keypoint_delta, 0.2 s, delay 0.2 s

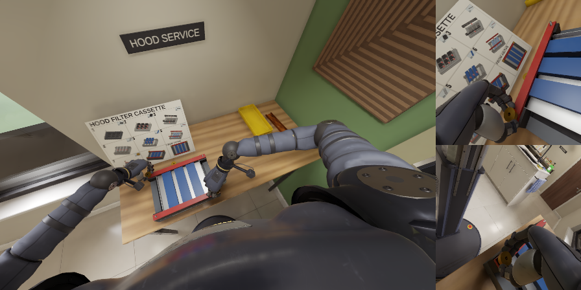R -3 660 175, 0 100 0, -64 0 -77, 20, tips 15 30 124, 24 65 125, 6 65 125, -10 40 60, -21 39 54. L -332 661 247, -2 100 -1, -25 -1 -97, 20, tips 15 -29 124, 24 -64 125, 6 -65 125, -10 -41 61, -21 -40 55. Base. Head -18 58. Camera 747, 0 85 53, 100 0 0

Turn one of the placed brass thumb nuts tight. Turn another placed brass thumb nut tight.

R500499500498500476501500524t501510497i499495499m500496499r500501498l500501498 L497499499492501525511500480t500491498i499504498m500505498r500499497l500499498 B500500500 E499500
